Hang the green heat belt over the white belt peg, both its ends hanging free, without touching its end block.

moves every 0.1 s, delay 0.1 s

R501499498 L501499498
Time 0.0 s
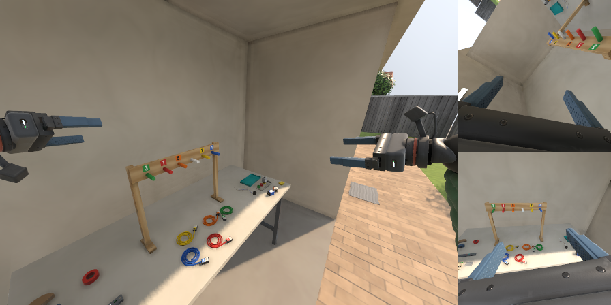C520 R577535358437522575570473566110e652638287 L404520353543512589417544535110e330627289

L504503502499499499500
L509510509497497497493
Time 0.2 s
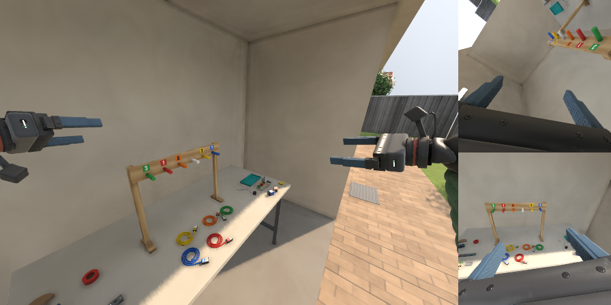C520 R577535358437522575570473566110e652638287 L404521353543512589417544534110e330627289

L514519518494495494500
L519526525491493492495e504503504
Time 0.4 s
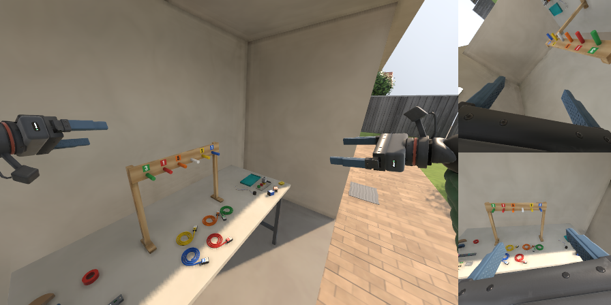C520 R577535358437522575570473566110e652638287 L406523356541514590417547531103e330627289

L522531530489492491500e505502508
L525535531489492491495e508503512
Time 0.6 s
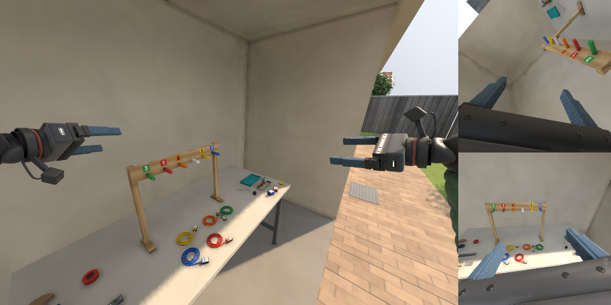C520 R577535359437522575570473566110e652638287 L410530362537518591419555522098e331628289

L526536530489491490500e512506516
L526536530488491490495e516507521
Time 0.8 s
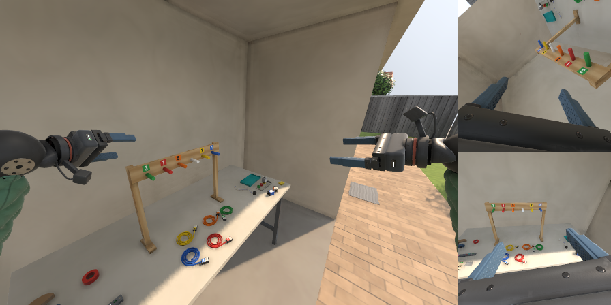C520 R577535358437522575570473566110e652638287 L417540371532524592423563510093e333629293

L525536530488491490500e521510524
R501499498 L525536531489491490495e526514526
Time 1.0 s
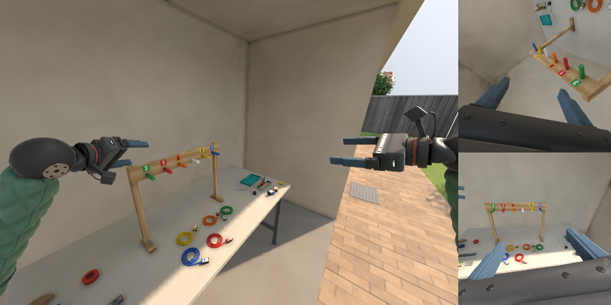C520 R577535358437522575570473566110e652638287 L420545376529528591427568502088e335630295

L525536532489491490500e530516527
L525535531488491490495e533518527
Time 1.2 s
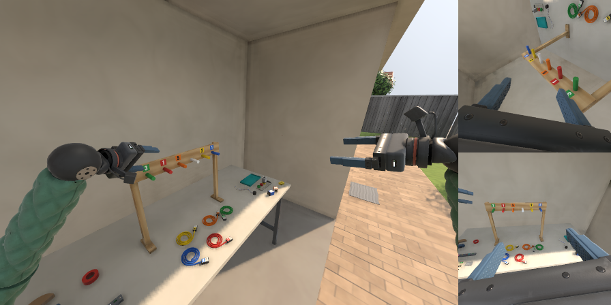C520 R577535358437522575570473566110e652638287 L426553383525534591432573492083e340632300

L525536530488491490500e536519526
L526537531488491490495e539521524
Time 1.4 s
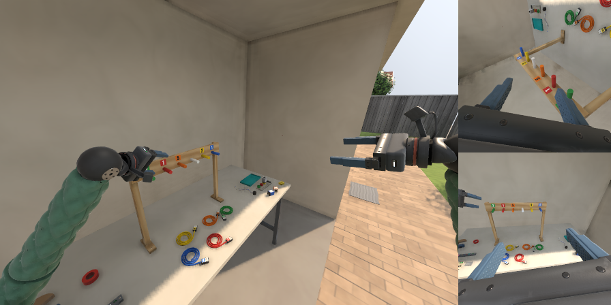C520 R577535358437522575570473566110e652638287 L431561390522540589439577481078e346636305

L525536531489491490500e540521522
L524535530489491490495e540520520
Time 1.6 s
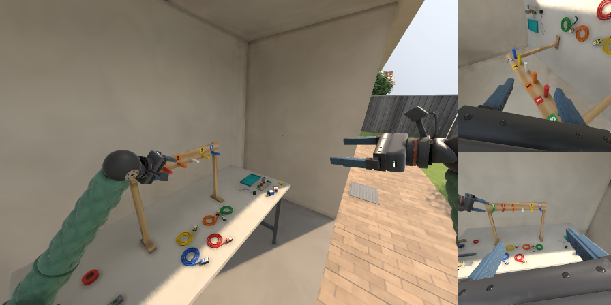C520 R577536358437522575570473566110e651638286 L436570397520546586446579470073e354640310

L524536530488491490500e540520518
L524535531488492490494e540518517
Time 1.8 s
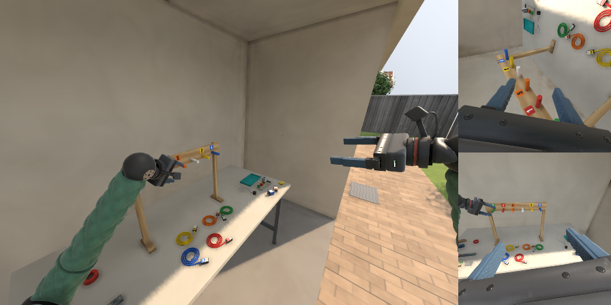C520 R577535358437522575570473566110e651638286 L441577404518552584455580460068e362644314

L523535531489492490500e540517514
L523536531489491491496e540516513
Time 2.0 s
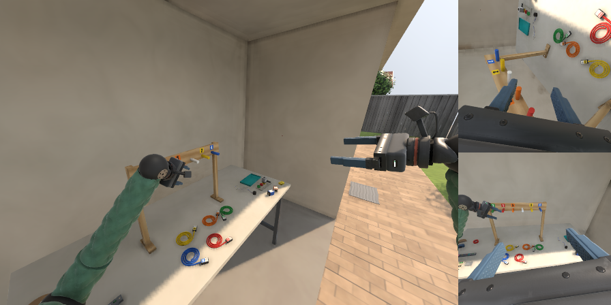C520 R577535358437522575570474566110e651637286 L446585411517558580463579451062e370648317

L523536532489491490500e541514513
L522535531489491490494e540513512
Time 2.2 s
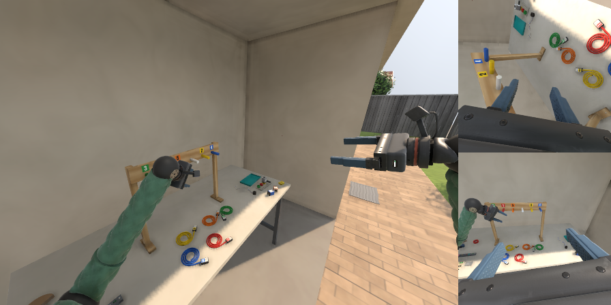C520 R577535358437522575570474566110e651637286 L453595420516564575474576440058e382653321

L522535532489491490500e541511512
L522535532489491490495e541509511
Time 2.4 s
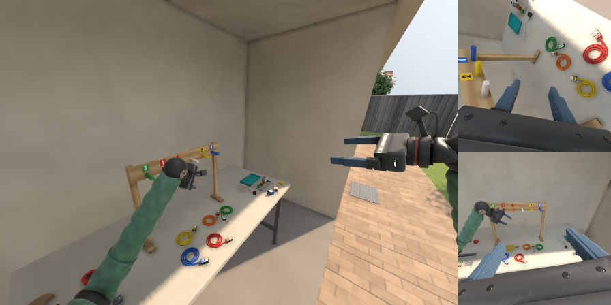C520 R577535358437522575570474566110e651637286 L458603427516570570484572432052e390655323

L521535532489491490500e540507511
L521535533488491490495e541505511
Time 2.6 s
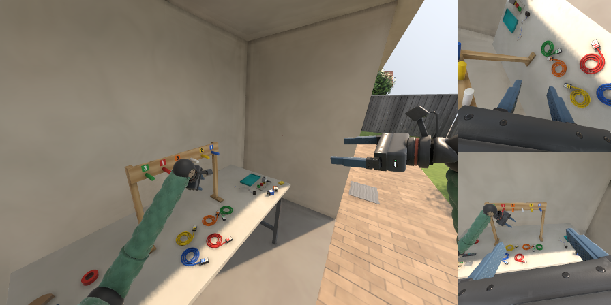C520 R577535358437522575570474566110e651637286 L461609432517573566492568427047e394656324

L521534532489491490500
L522535533489491490495
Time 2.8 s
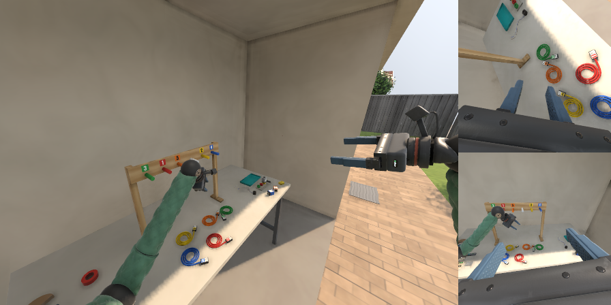C520 R577535358437522575570474566110e651638286 L466617439518577561501562421042e402658326

L521535533489491490500
L521533533489491490495
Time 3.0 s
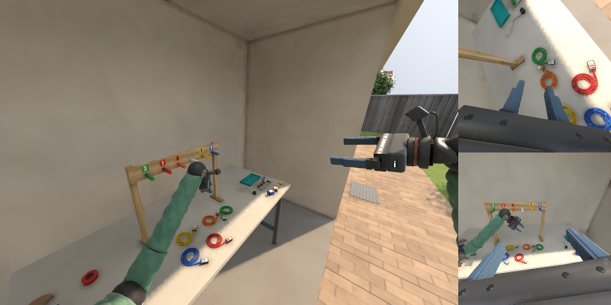C520 R577536358437522575570474566110e651638286 L471625446520581555511554417037e410658328

L521533532489491490500
L522534532489491490495
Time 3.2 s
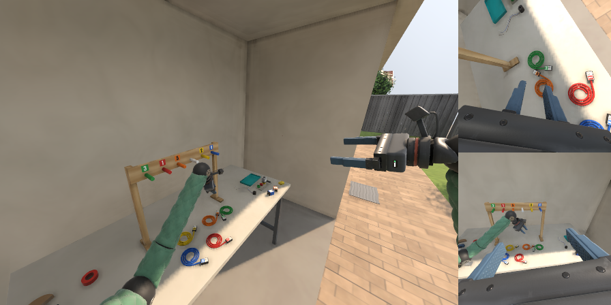C520 R577536358437522575570474566110e651637286 L476632453523584549520546413032e417657331

L521533533489490490500
L522534533489490489495e539485517
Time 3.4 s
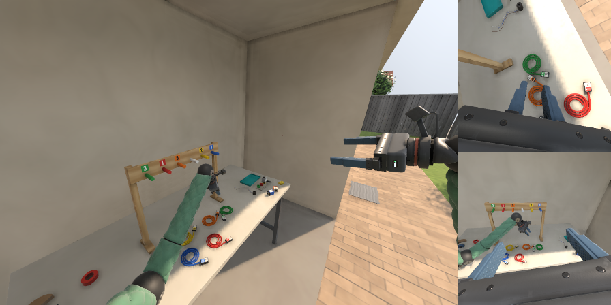C520 R577536357437522575570474566110e651637286 L482642462526587542531534411027e428655335

L522533534490491489500e539481518
L522534533490491490500
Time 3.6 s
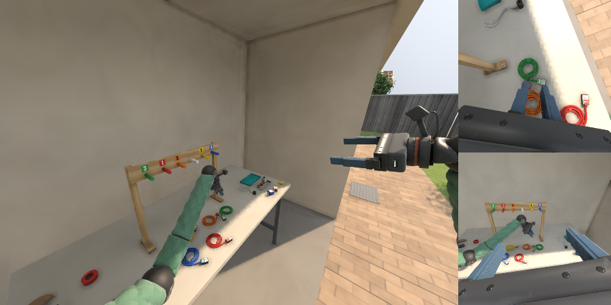C520 R577535357437522575570474566110e651637286 L487649469531588537539524411022e436652338

L518532532491492491500
L511531530493494493500
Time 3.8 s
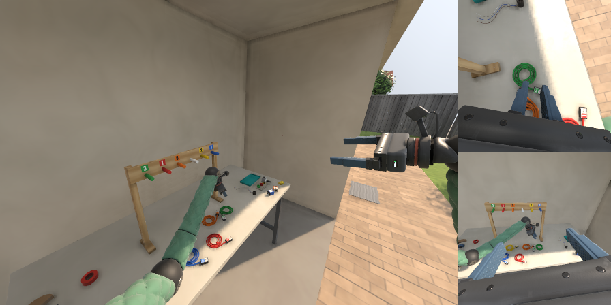C520 R576536357437522575570474566110e650637286 L491655475534588533544516412022e439649339

L504525525496496496500
L497517517499498498497
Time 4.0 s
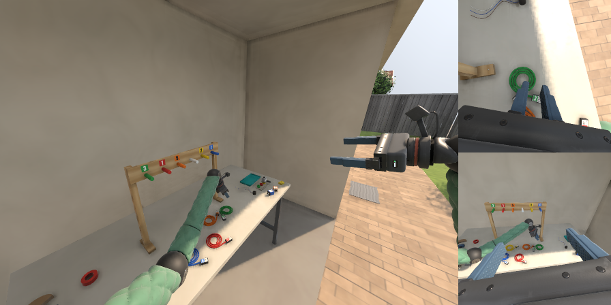C520 R576536357437522575570474566110e650637286 L493662481536588530548510413022e443644343

L495509509501499500497
L496503503
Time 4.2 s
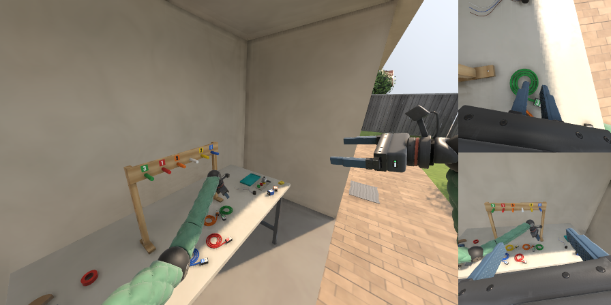C520 R576535357437522575570474566110e650637286 L493666484537588530549509413019e445641345

L498498500501500500500
hold
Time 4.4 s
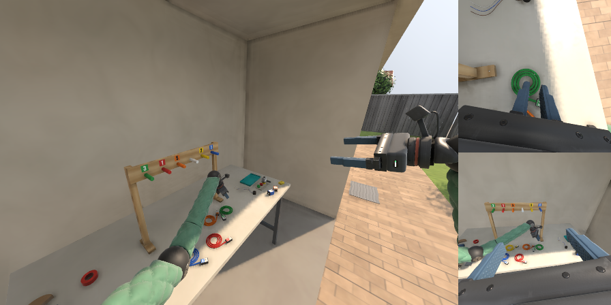C520 R576535357437522575570473566110e651637286 L493666485536588530549510413019e445641346

hold
L499499499
hold
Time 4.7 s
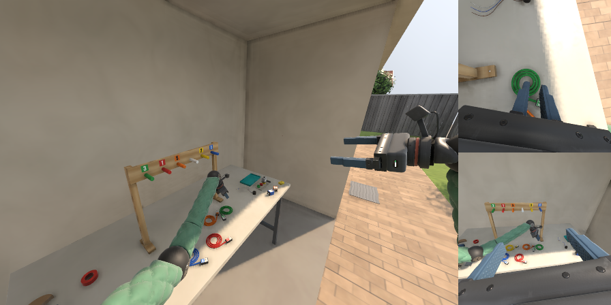C520 R576535357437522575570474566110e650637286 L493666485536588530549510413019e445641346

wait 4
L498497499
L498496498
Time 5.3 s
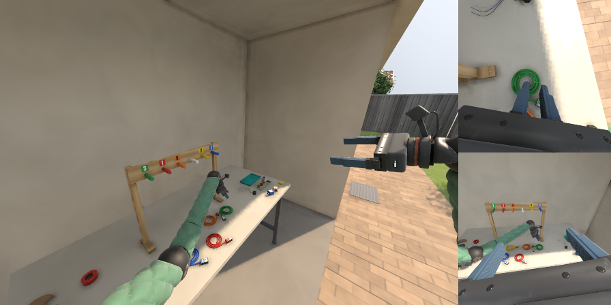C520 R576535357437522575570474566110e650637286 L493666485536588530549510413019e445641346

hold
hold
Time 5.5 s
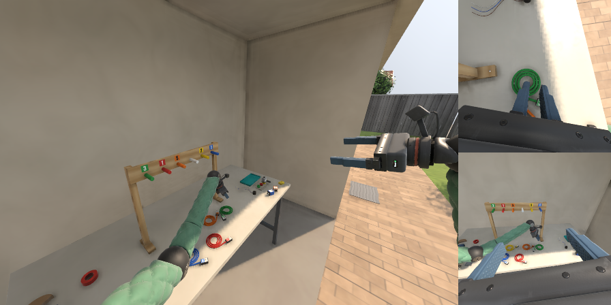C520 R576535357437522575570474566110e650637286 L493666485536588530549510413019e444641346

hold
R499499499 L499500499
R498505499e497510500 L499505499e504498506
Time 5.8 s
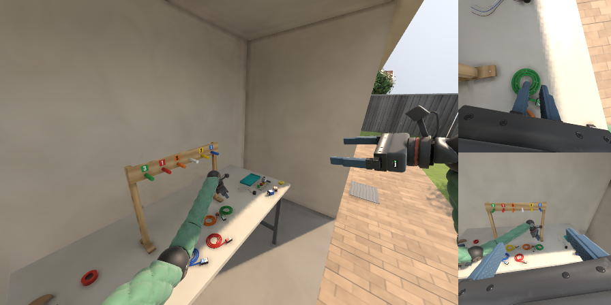C520 R576535357437522575570474566110e650637286 L493666484536588530549510413019e444641346

R498513498e497519501 L499513499e504507506
R498520499e497526500 L499521499e504513506
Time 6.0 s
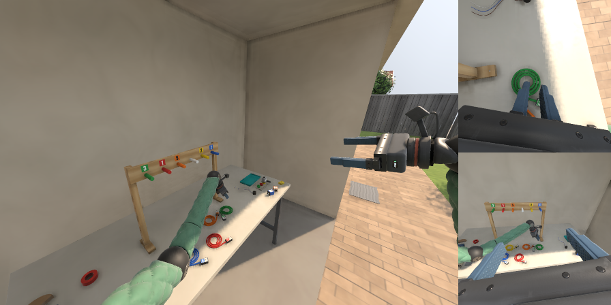C520 R576536357437522575570473566110e650638286 L493666485536588530549510413019e445641346

R499524499e496529497 L499525499e504514505
R499524499e496528496 L499523499e504514505
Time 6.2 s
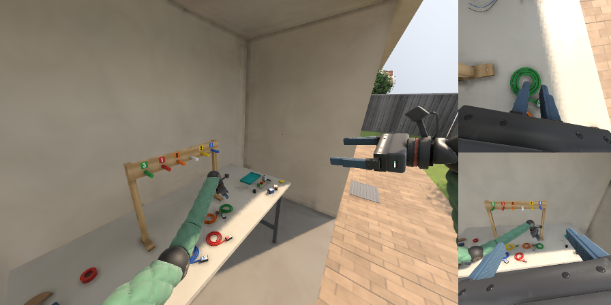C520 R576536357437522575570474566110e650638286 L493666485536588530549510413019e445641346

R499522498e497527498 L499521498e504514505
R498518498e498524500 L499518498e503513506
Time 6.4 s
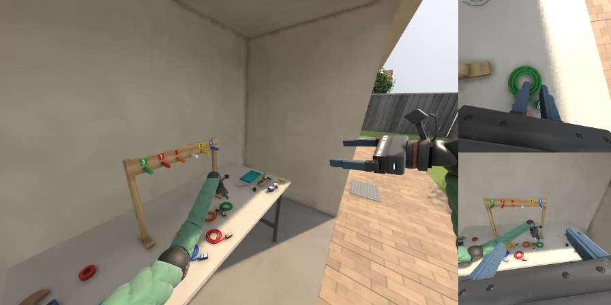C520 R576537357437522575570474566110e650639285 L493667485536588530549510413019e445641345

R498517498e498523501 L499518498e503512506
R498513499e499519504 L498514499e504511507
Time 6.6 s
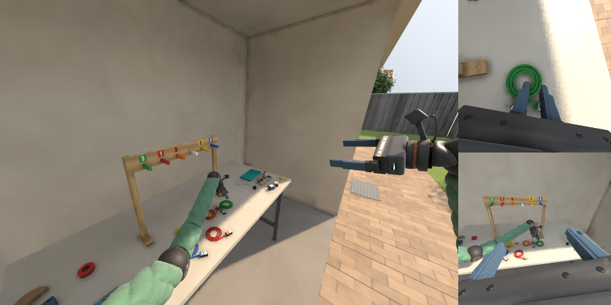C520 R576537357437522575570474566110e650639285 L493667485536588530549510413019e445641345

R499507499e499512504 Le504504507
L499500499
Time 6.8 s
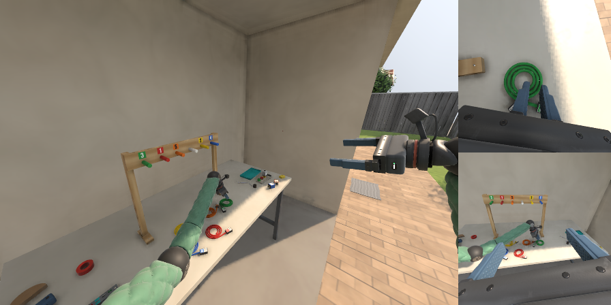C520 R576536357437522575570474566110e651638286 L492666485536588530549510413019e445641346

hold
hold
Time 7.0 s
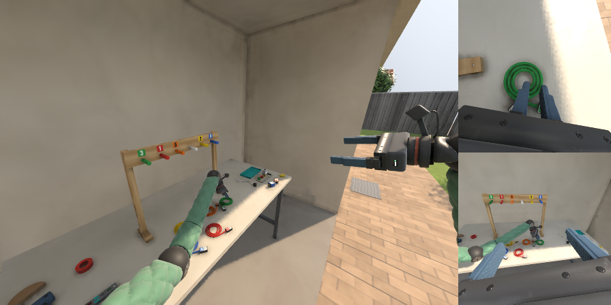C520 R577535357437522575570474566110e651637286 L492665485536588530549510413019e445641346

hold
R498498499 L503508500500499500500
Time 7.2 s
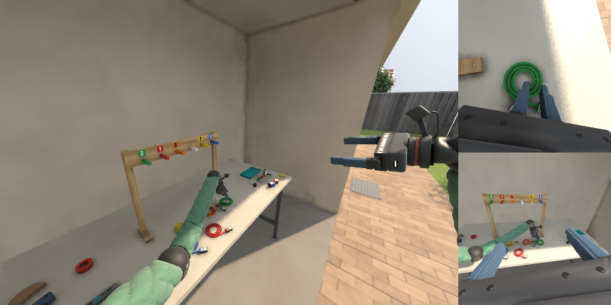C520 R576535357437522575570473566110e651637286 L492665485536588530549510413019e445641346

L506517502500497500500
L508524502500496499500
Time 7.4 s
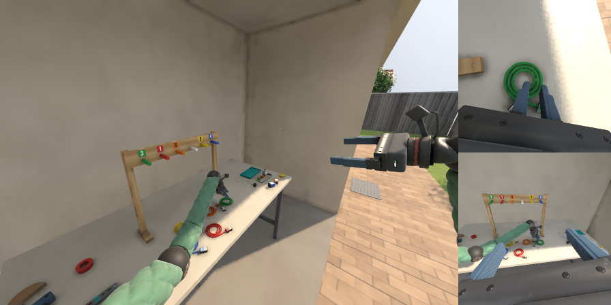C520 R576535357437522575570474566110e651637286 L493667485536588531549510413019e445641346

L508522502500496499500
L506520502
